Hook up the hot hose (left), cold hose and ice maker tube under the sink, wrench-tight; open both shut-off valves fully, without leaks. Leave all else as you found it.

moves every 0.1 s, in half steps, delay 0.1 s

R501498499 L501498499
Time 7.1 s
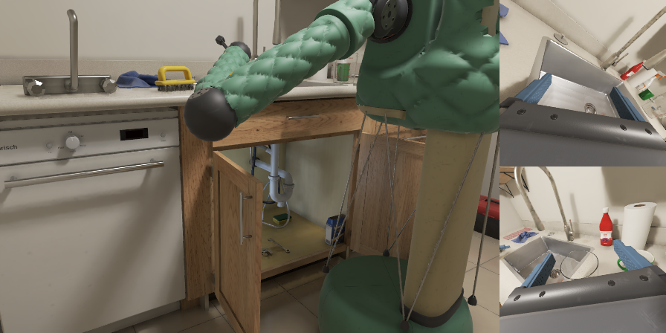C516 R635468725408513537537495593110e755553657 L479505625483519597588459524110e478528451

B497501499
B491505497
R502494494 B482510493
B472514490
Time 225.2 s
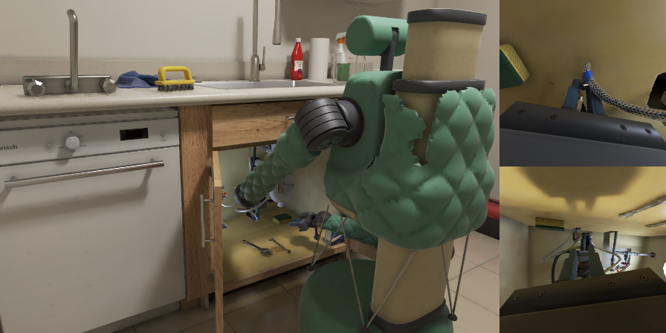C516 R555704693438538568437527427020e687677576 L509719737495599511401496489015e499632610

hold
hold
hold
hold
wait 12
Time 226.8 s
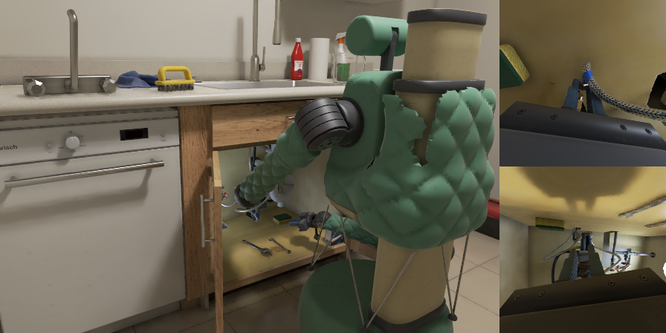C516 R555704693438538568437527427020e687677576 L509719737495599511401496489015e499632610

hold
hold
hold
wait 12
L499496502501500491500
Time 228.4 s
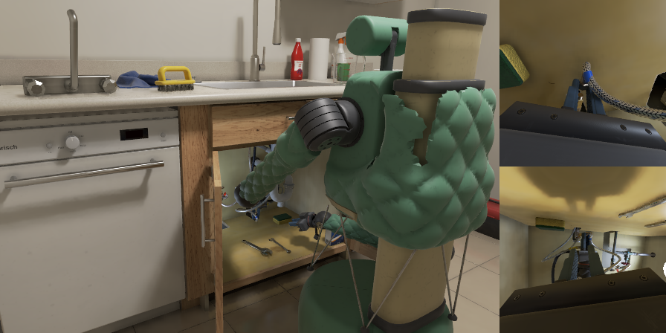C516 R555704693438538568437527427020e687677576 L509719737495599511401496489015e499632610

L500496504502500480500
L500494507505500473500
L501494510506502466500
L500494512507502469500
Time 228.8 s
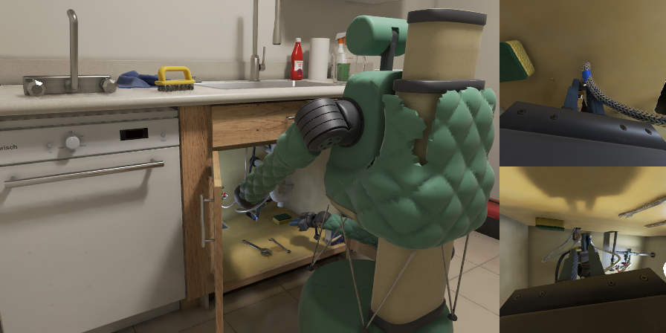C516 R555704693438538568437527427020e687677576 L509719738510599513401512489015e498633609

L498496511505502477500
L498496511503500488500
L498496508500500496500
L500496504
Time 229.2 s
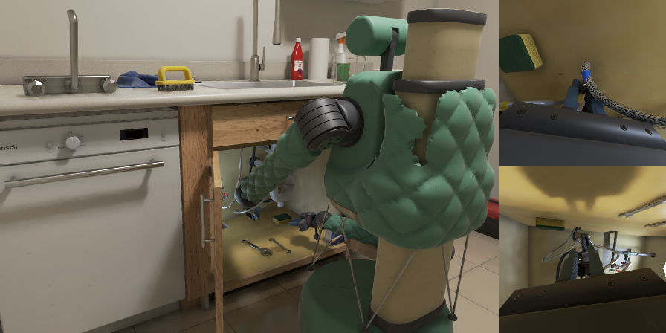C516 R555704693438538568437527427020e687677576 L509718741524596515404526490016e500632610

L498496503500500504500
L498496503500500523500
L496496502498498546500
L496496502496498556500
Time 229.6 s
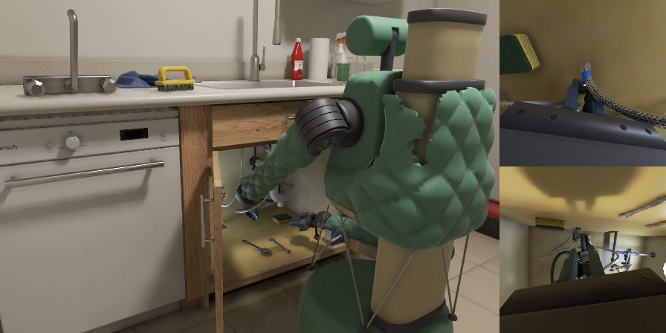C516 R555704693438538568437527427020e687677576 L509718741514598513402515490015e500632611

L496496502497500552500
L499496497498500534500
L500496493
hold
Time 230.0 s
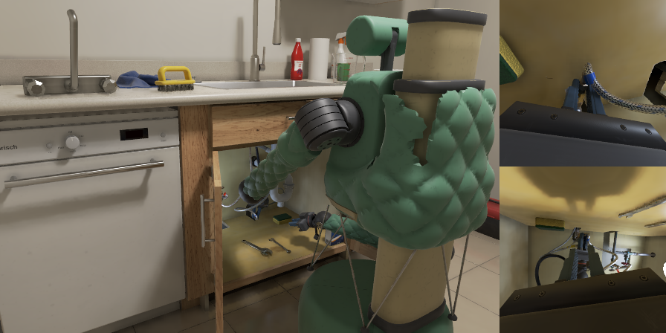C516 R555704693438538568437527427020e687677576 L508718741483598510402484489015e503630614

hold
hold
L500496493
hold
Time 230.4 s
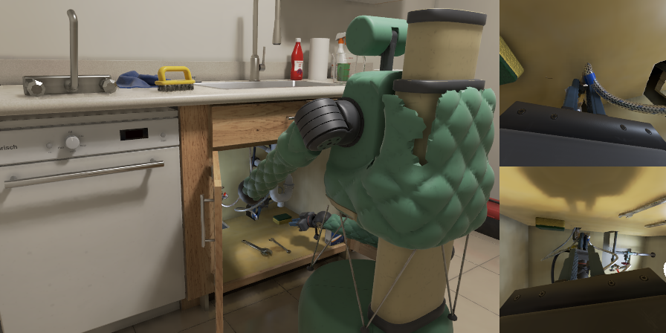C516 R555704693438538568437527427020e687677576 L508718741483598511402485489015e502630614

hold
hold
hold
hold
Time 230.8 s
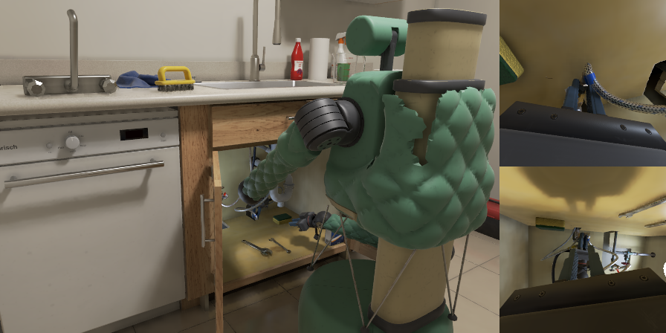C516 R555704693438538568437527427020e687677576 L508718741483598511402485489015e502630614

hold
hold
hold
hold
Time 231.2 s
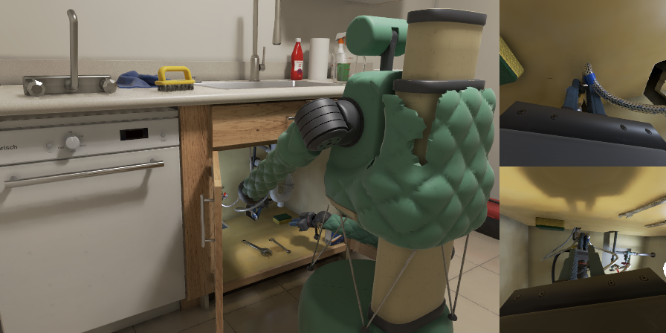C516 R555704693438538568437527427020e687677576 L508718741483598512402485489015e502630614

hold
hold
hold
hold
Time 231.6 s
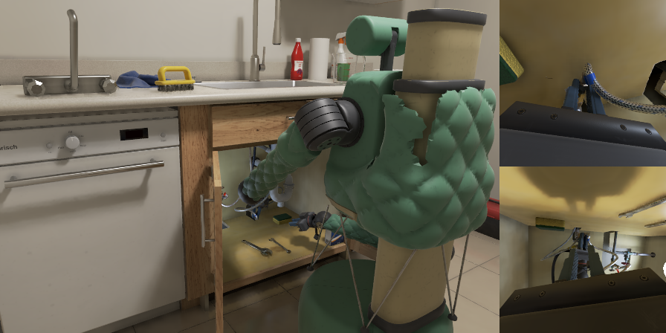C516 R555704693438538568437527427020e687677576 L508718741483598512402485489015e502630614

hold
hold
hold
hold
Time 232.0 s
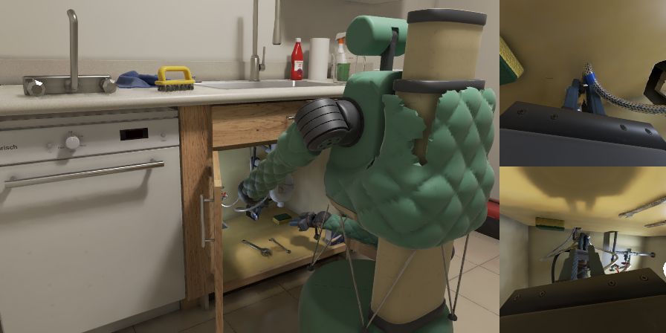C516 R555704693438538568437527427020e687677576 L508718741483598512402485489015e502630614

hold
L499498490499500502510
L499500490499500502509
L499502490
L499504490499500495500
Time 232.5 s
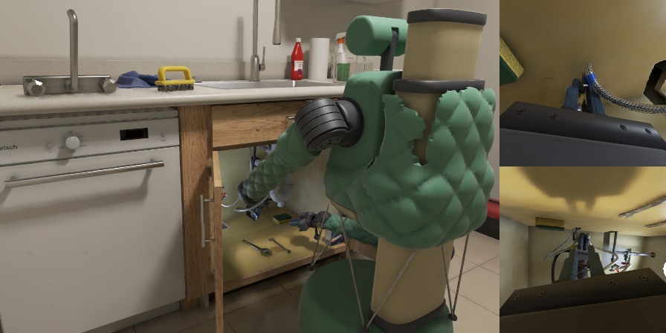C516 R555704693438538568437527427020e687677576 L508718741483598512402484489015e502631613

L502504497502500469500e492504490
L507506497508502440500
L505502499524500418500
L507496500537494412500
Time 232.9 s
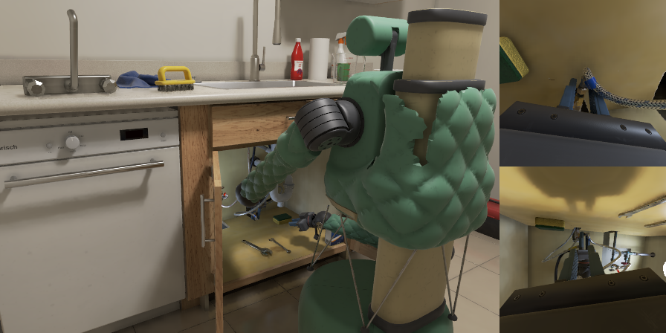C516 R555704693438538568437527427020e687677576 L509720739504599514401506489024e499632610

L504494500545486410500
L506494501545480417500
L503496499535480437500
L503496499523484458484
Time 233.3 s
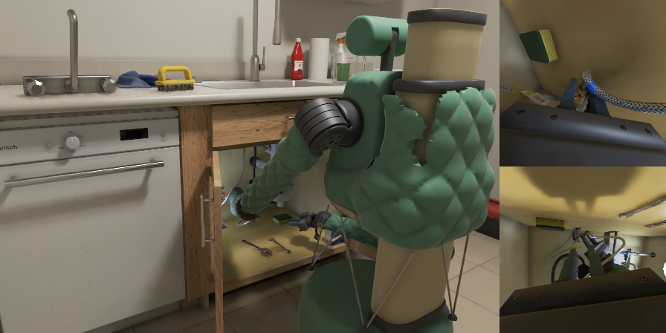C516 R556704693438538568437527427020e687677576 L510719740555573541422563493025e500644598

L502496501512490477500
L504500500504496498500
L500502500498498531500
L497504498494498564500
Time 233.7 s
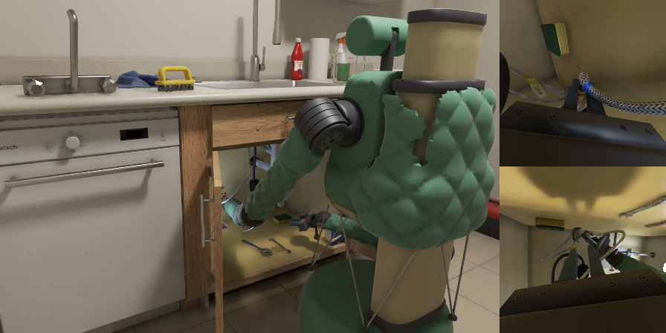C516 R555704693438538568437527427020e687677576 L510719740563557552436576495016e503648595

L495506497493498582500
L495506497493498585500
L495506497493500582500e484482511
L494504499493500582500
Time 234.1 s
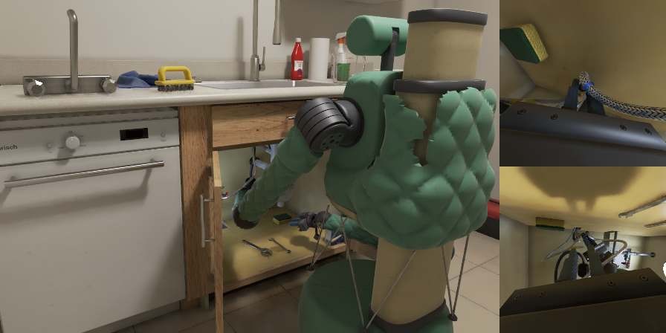C516 R555704693438538568437527427020e687677576 L509719740524584548406533490016e496647590

L494502499494500564500
L497502498497500536500
hold
L497502498
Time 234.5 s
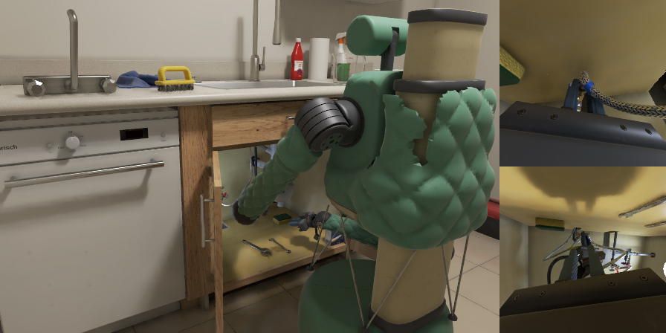C516 R555704693438538568437527427020e687677576 L508719740485588544401489489016e497645594

hold
hold
hold
hold
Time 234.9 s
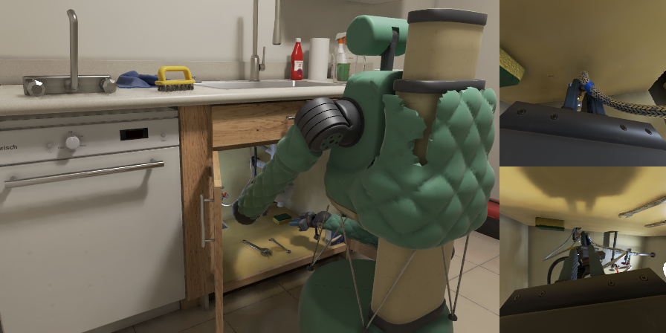C516 R555704693438538568437527427020e687677576 L508719740485588544401488489016e497645594

hold
hold
L497502498500500500510
L498502499501500498509
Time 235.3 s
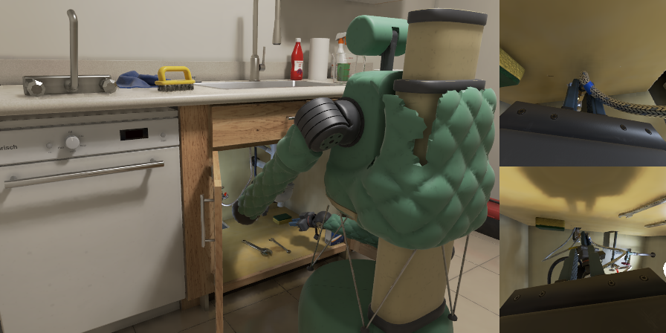C516 R555704693438538568437527427020e687677576 L508719740485588544401488489016e497645594

hold
L503498499501500494500
L505498499506500466500
L508498498509500435500
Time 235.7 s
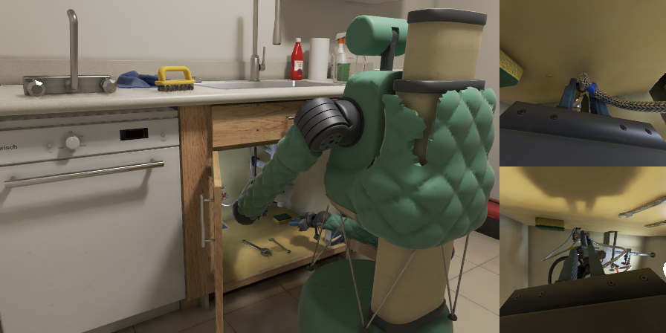C516 R555704693438538568437527427020e687677576 L508720740487589544401490489025e497645594

L507498497510500417500e519526476
L507494500512500414500
L510496499512502414500
L506494501509502412500
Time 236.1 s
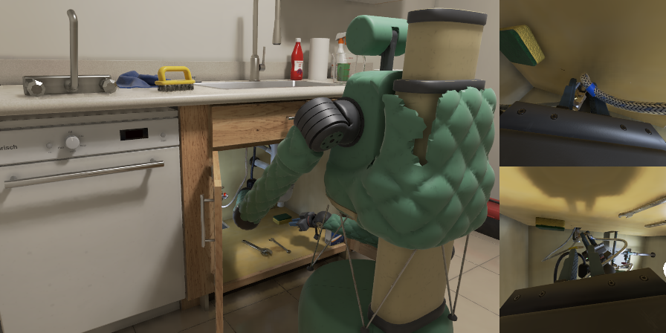C516 R555704693438538568437527427020e687677576 L510720740531581550409541491025e498649589

L507494500507502427484
L507492500505502456500
L503496499500500500500
L497500501498498543500
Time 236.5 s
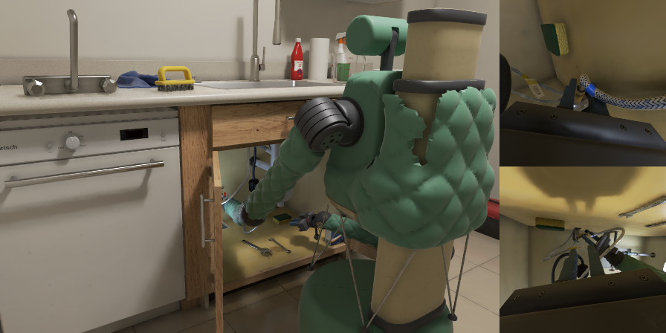C516 R555704693438538568437527427020e687677576 L510719740566554552439579495018e504647596

L494502499494498571500
L492504498493498585500
L492502498492498584500
L492502498492498584500
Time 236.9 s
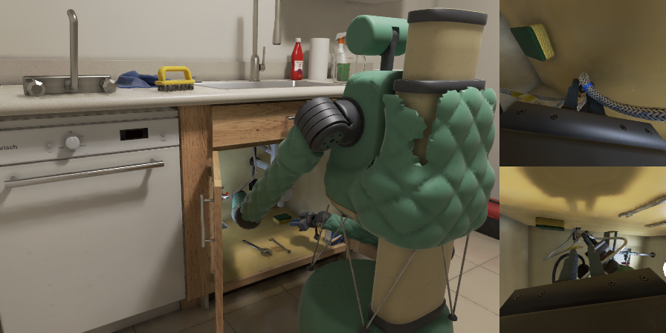C516 R555704693438538568437527427020e687677576 L510720740536579549411546491016e498648590

L492502498493500582510
L494498499495500562509
hold
L503500499504502481500
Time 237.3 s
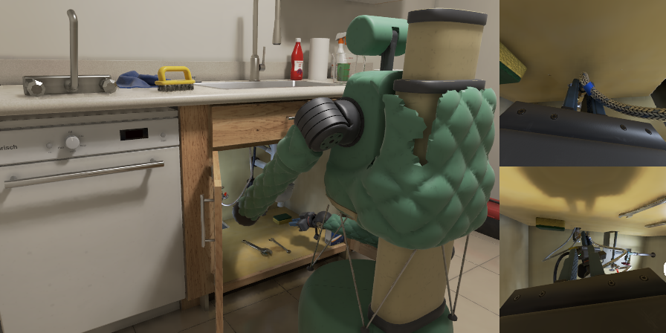C516 R555704693438538568437527427020e687677576 L508720740486589544401490488021e498645593

L507498500508502444500
L507498500511502420500e514526473
L507494500513502412500e534528483
L508496498512502411500
